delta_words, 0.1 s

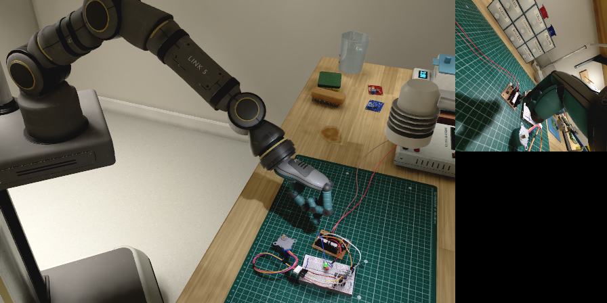R 150 505 515, 13 94 -33, 82 -29 -50, 0, tips 18 37 68, 15 39 104, 5 37 63. Camera 559, 0 58 82, 100 0 0

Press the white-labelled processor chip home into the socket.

R right 1 up 34 away 4 tipaway 0t500500500i500501501m500500500
